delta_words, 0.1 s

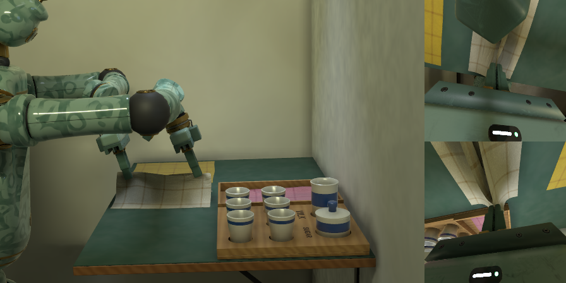R -55 396 1496, 33 94 -1, 1 1 100, 2. L -232 395 1498, 27 96 -1, -2 0 -100, 2. Base. Camera 467, -1 21 98, 100 4 0

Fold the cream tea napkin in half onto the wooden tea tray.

R up 25 tipaway 0 close 2 L up 26 tipaway 0 close 1 B500500500
